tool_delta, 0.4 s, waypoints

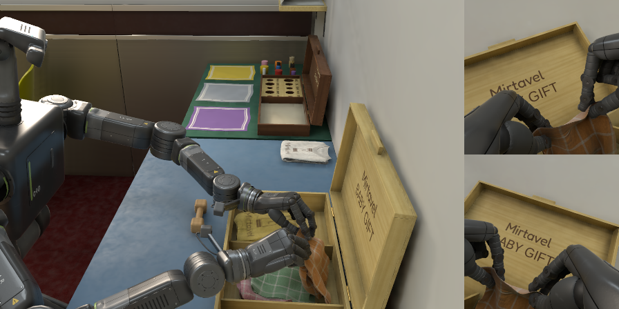R 140 629 742, 73 57 38, 61 -79 1, 0, tips 17 35 125, 25 47 124, 5 45 125, -10 43 56, -22 42 51. L 161 645 824, 62 62 -48, -65 75 14, 0, tips 13 -40 125, 25 -50 126, 6 -53 126, -10 -43 56, -22 -42 51. Base. Camera 1561, -1 47 88, 100 1 0

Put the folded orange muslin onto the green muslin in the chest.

R513461488513500505500t500518494i496494498m500494497r500500500l500500500 L505538487493500497501t506463482i494517492m499518490r500500500l500500500 B500500500
